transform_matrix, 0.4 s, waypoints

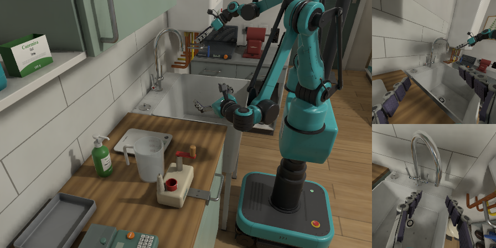R 634 -287 592, 76 17 -63, 16 -98 -7, 64. L 448 303 552, 66 -75 -7, -68 -63 38, 116. Camera 234 1313 1089, 24 -79 -56, -96 -28 -2
right matrix: 0.633 0.162 0.757 0.634 0.051 -0.984 0.168 -0.287 0.772 -0.068 -0.632 0.592; gripper: 0.064
left matrix: 0.330 -0.679 0.656 0.448 0.201 -0.629 -0.751 0.303 0.922 0.380 -0.071 0.552; gripper: 0.116

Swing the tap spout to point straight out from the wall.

right matrix: 0.730 0.126 0.671 0.725 0.091 -0.992 0.087 -0.279 0.677 -0.003 -0.736 0.557
left matrix: 0.328 -0.680 0.656 0.448 0.201 -0.628 -0.752 0.303 0.923 0.378 -0.070 0.551
